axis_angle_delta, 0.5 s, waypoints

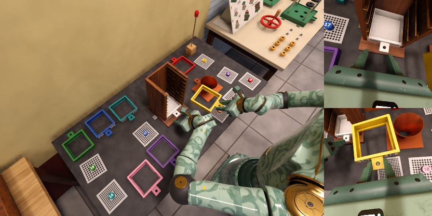R 452 -38 105, 64 9 -77, 15 -99 1, 31. L 564 148 58, 65 -1 -76, -2 -100 0, 54. Base. Camera 351 476 895, 34 -32 -88, -70 -72 -1

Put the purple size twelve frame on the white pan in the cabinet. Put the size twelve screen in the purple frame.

right position: -4.4 14.1 -4.3; rotation: 0.17 0.92 0.35 0.7; gripper: 1.6
left position: -10.3 12.4 0.0; rotation: -0.06 0.38 0.92 1.0; gripper: 5.4
base: 0.0 0.0 0.0
